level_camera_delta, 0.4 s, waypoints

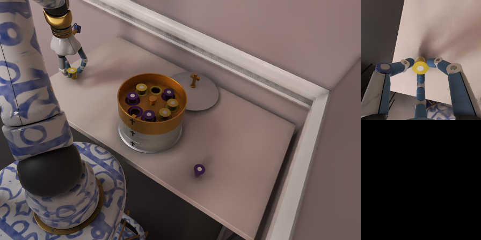R -308 625 708, 0 100 1, 77 1 -64, 29, tips 0 -24 147, 19 11 147, -19 11 147. Base. Camera 664, 11 77 63, 99 -14 0

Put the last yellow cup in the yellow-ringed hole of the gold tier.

R537447483500501499484t500505497i493495496m507496497 B500500500
